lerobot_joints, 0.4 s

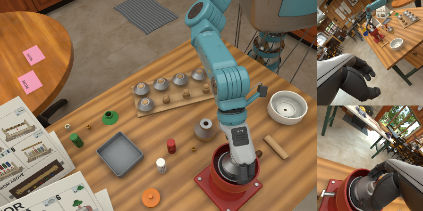R joints 63 41 -31 58 49 -66 1, 652 -444 171, 0 1 -100, 100 -4 0, 57, tips 15 11 124, 24 83 125, 7 83 125. L joints 102 66 -79 104 110 -71 -22, 475 262 336, 0 0 -100, -50 87 0, 28, tips 15 -26 124, 24 -68 125, 6 -68 125. Torso joints 316. Base. Camera 863 -625 788, -57 2 -82, 17 98 -10
{"right_j1.pos": 62.8, "right_j2.pos": 41.4, "right_j3.pos": -31.2, "right_j4.pos": 58.1, "right_j5.pos": 49.5, "right_j6.pos": -65.5, "right_j7.pos": 1.2, "right_grip.pos": 59, "right_thumb_x.pos": 15.0, "right_thumb_y.pos": 11.5, "right_thumb_z.pos": 124.5, "right_index_x.pos": 23.9, "right_index_y.pos": 82.8, "right_index_z.pos": 125.5, "right_middle_x.pos": 6.5, "right_middle_y.pos": 83.3, "right_middle_z.pos": 125.2, "left_j1.pos": 102.4, "left_j2.pos": 66.2, "left_j3.pos": -78.8, "left_j4.pos": 103.7, "left_j5.pos": 109.9, "left_j6.pos": -70.8, "left_j7.pos": -21.8, "left_grip.pos": 29, "left_thumb_x.pos": 15.3, "left_thumb_y.pos": -25.6, "left_thumb_z.pos": 124.4, "left_index_x.pos": 24.2, "left_index_y.pos": -67.8, "left_index_z.pos": 125.0, "left_middle_x.pos": 6.5, "left_middle_y.pos": -68.4, "left_middle_z.pos": 125.1, "t1.pos": 316.2, "forward.pos": 0.0, "left.pos": 0.0, "turn_left.pos": 0.0}

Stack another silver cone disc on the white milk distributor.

{"right_j1.pos": 62.3, "right_j2.pos": 41.3, "right_j3.pos": -31.2, "right_j4.pos": 57.8, "right_j5.pos": 49.4, "right_j6.pos": -64.9, "right_j7.pos": 1.0, "right_grip.pos": 67, "right_thumb_x.pos": 15.0, "right_thumb_y.pos": 5.9, "right_thumb_z.pos": 124.4, "right_index_x.pos": 23.9, "right_index_y.pos": 88.1, "right_index_z.pos": 125.5, "right_middle_x.pos": 6.5, "right_middle_y.pos": 87.8, "right_middle_z.pos": 125.2, "left_j1.pos": 102.4, "left_j2.pos": 66.2, "left_j3.pos": -78.8, "left_j4.pos": 103.7, "left_j5.pos": 109.9, "left_j6.pos": -70.8, "left_j7.pos": -21.7, "left_grip.pos": 29, "left_thumb_x.pos": 15.3, "left_thumb_y.pos": -25.6, "left_thumb_z.pos": 124.4, "left_index_x.pos": 24.2, "left_index_y.pos": -67.8, "left_index_z.pos": 125.0, "left_middle_x.pos": 6.5, "left_middle_y.pos": -68.4, "left_middle_z.pos": 125.1, "t1.pos": 316.2, "forward.pos": 0.0, "left.pos": 0.0, "turn_left.pos": 0.0}
